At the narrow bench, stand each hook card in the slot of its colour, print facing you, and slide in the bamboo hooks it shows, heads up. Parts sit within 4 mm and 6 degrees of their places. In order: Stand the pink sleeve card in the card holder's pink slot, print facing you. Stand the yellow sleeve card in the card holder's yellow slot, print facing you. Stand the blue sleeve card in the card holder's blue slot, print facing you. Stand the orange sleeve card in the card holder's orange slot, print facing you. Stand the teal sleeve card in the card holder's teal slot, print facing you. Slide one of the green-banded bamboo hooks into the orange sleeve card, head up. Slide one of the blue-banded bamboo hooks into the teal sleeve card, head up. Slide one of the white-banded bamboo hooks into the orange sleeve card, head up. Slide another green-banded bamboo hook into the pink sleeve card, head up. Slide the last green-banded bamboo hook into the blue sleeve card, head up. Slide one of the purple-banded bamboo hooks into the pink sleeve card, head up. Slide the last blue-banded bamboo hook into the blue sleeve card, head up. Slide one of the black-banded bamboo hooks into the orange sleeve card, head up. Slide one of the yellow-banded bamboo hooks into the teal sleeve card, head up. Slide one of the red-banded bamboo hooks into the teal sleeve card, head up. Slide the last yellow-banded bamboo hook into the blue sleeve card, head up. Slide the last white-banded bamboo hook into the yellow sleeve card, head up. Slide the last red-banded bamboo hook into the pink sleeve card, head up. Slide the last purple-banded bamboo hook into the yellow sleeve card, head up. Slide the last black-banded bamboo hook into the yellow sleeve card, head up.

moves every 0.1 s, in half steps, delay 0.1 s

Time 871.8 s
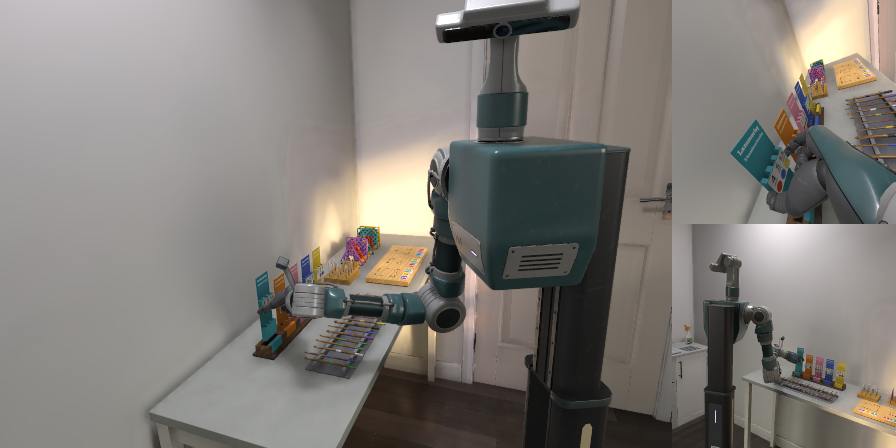C515 R449620503419548534539502592035t514513625i515580626m507545566r490541559l478540553e557614479

R502522498
R502524498t502506499
R502526498
R503524497
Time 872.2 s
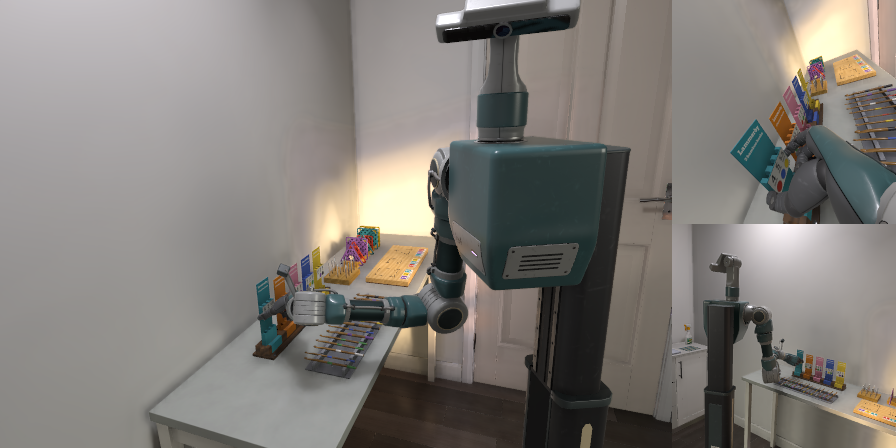C515 R449625503419548534540503592034t515513624i515581626m506545566r490541559l478540553e558615478

R502520498
R502514498
R502508498
hold
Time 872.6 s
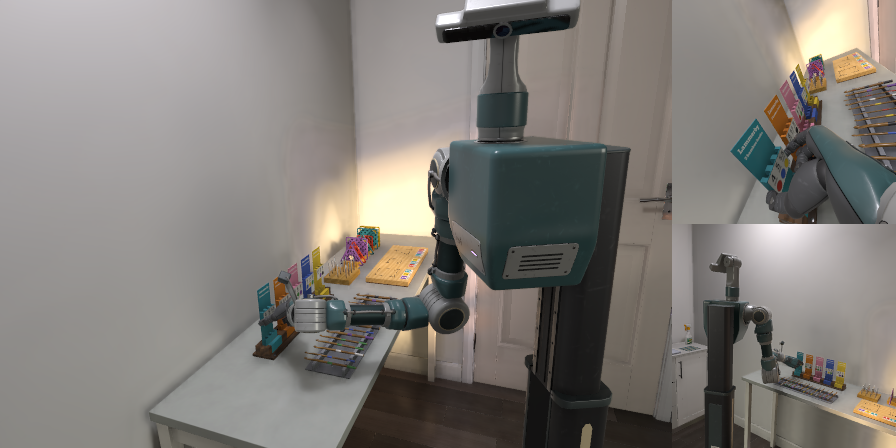C515 R449628503419548534539503592034t515513624i515581626m506545566r490541559l478540553e559615478

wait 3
Rt500503500i500497500
Rt500499500i500499500
Ri500501500
Rt500498500i500502500
Rt500498500i500503500
hold
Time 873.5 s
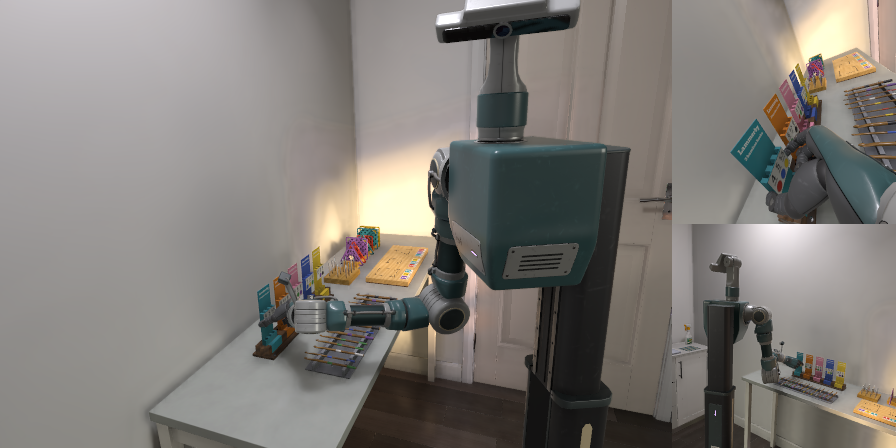C515 R449628503419548533539503592037t515511624i515583626m507545566r490541559l478540553e559615478

Ri500501500m500500502r500500502l500500501
Rm500499505r500500503l500500502
R507500497m500500505r500500503
R514500493m500499505r500500503l500500502
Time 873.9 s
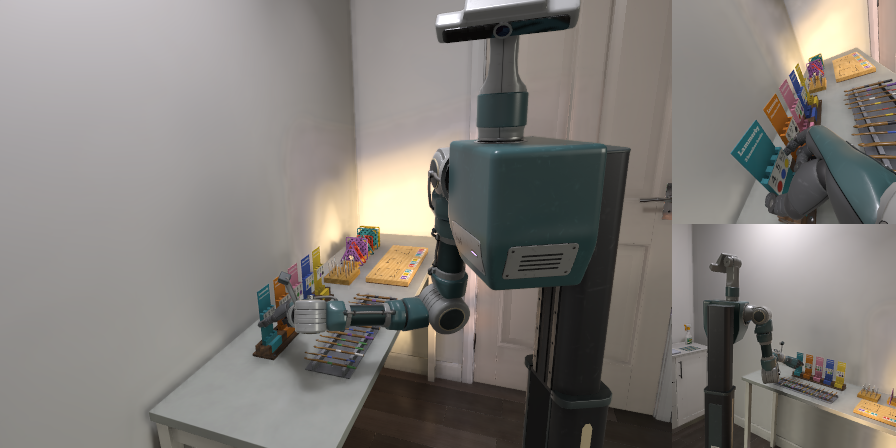C515 R449628503419548533539503592039t515510624i515584626m506544570r490541562l478540555e559615478

R528494486e521500505
R544486479m500500503r500500502l500500502
R554474477r500500502
R559464476l501500502e543496511
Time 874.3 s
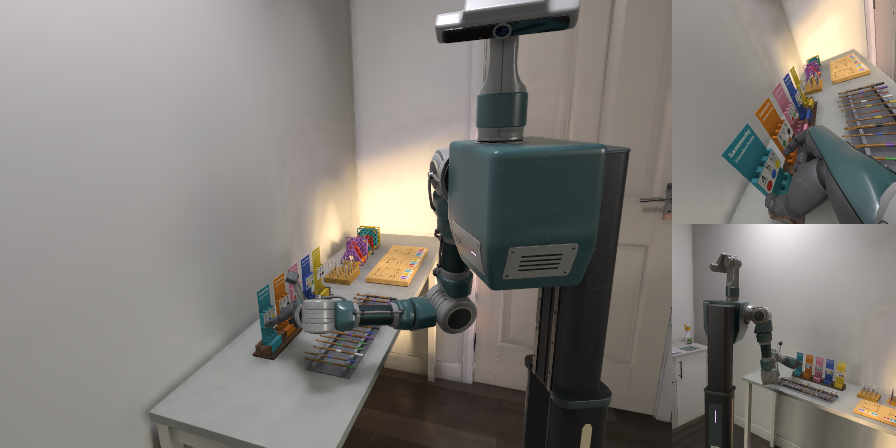C515 R457626500419548533540503592039t515510624i515584626m506544574r490541565l478540557e566615478

R550458476r500499501e533494516
R539464482r500499501e524496511
R525476487l500499501
R512488492
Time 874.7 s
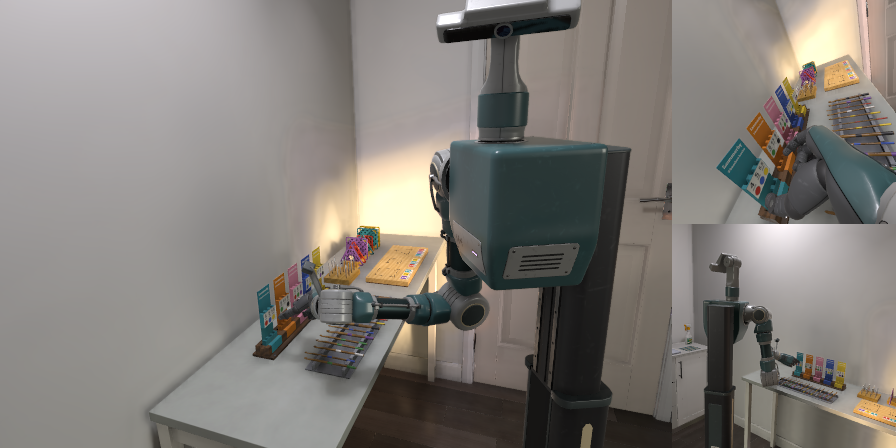C515 R465619496419548533539503592039t515510624i515584626m506544574r490540566l478540559e571614480

R505496497
hold
Rl501500500
hold
Rt500498500i500503500
Rt500491501i500510500
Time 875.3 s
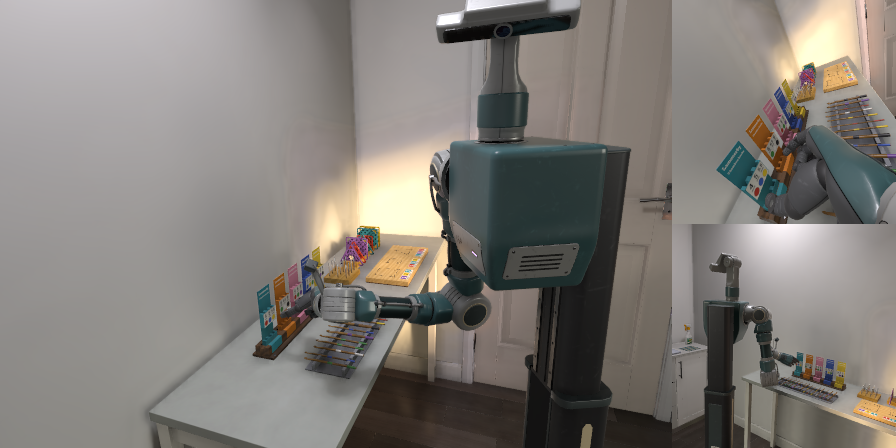C515 R466619496419548533539503592041t515509624i515586626m506544574r490540566l479539559e571614480

Rt500484500i500517499
Rt500482499i500517498
Rt500487498i500511498
hold
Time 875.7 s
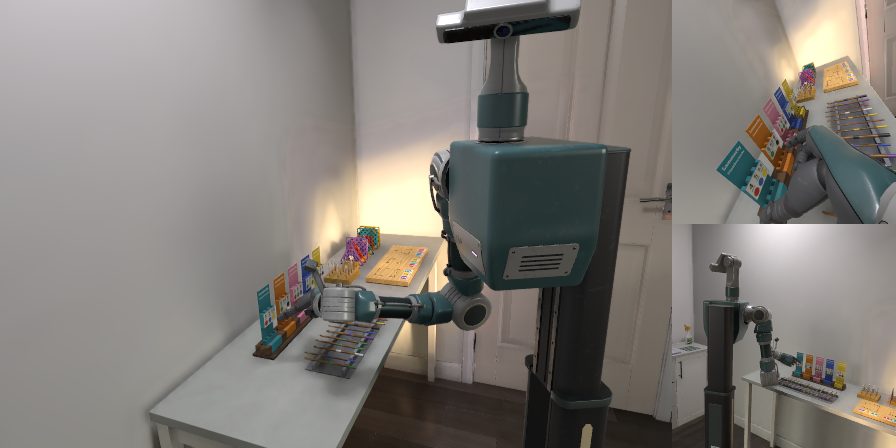C515 R466619496419548533539503592070t515489623i515605624m506544574r490540566l479539559e571614480

hold
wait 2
B498498500
B492492500
B483483500
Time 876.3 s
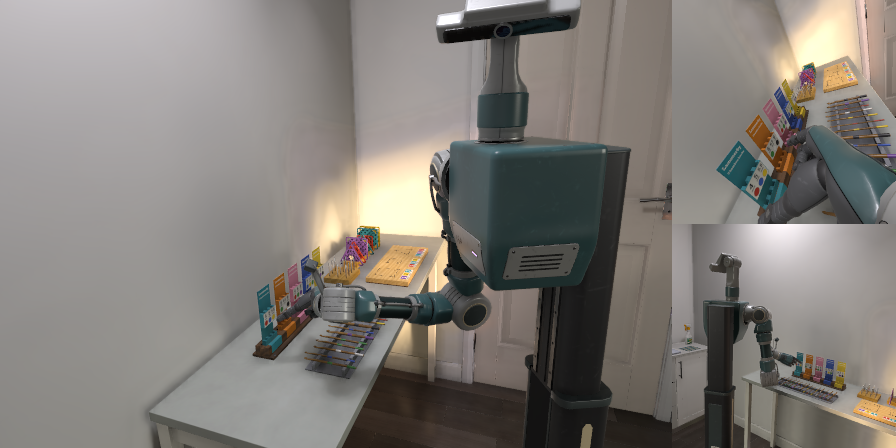C515 R466619496419548534539503592072t515488623i515605624m506544574r490540566l479539559e572614480

B473473500
B464464500
B458458500
B454454500
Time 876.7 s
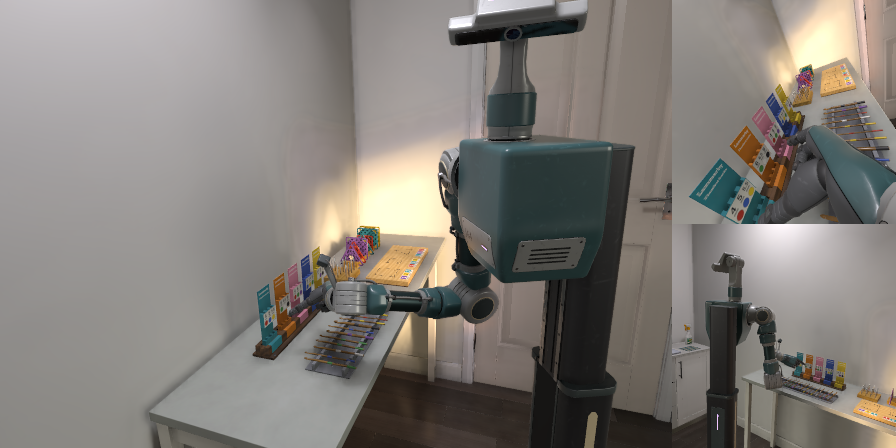C515 R479619511419548534540503592072t515488623i515605624m506544574r490540566l479539559e585614494

B452452500
B452451501
B454454501
B458458500
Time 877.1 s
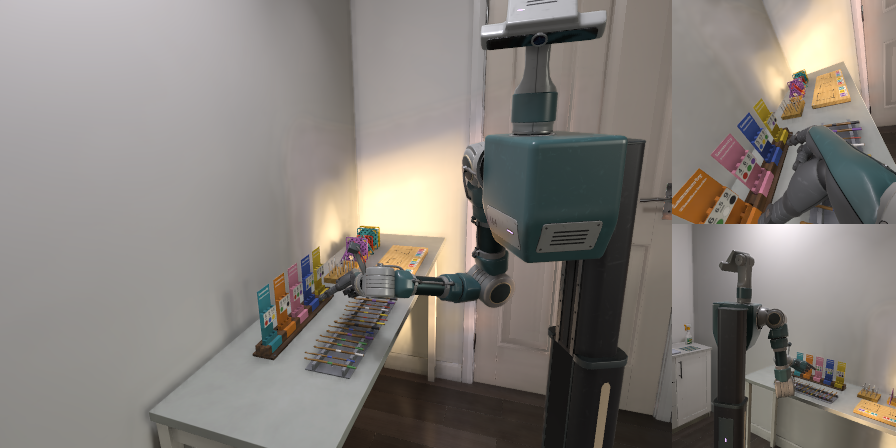C515 R495619528419548533539503592072t515488623i515605624m506544574r490540566l479539559e603614514

B465465500
B473473500
B483482500
B492492500
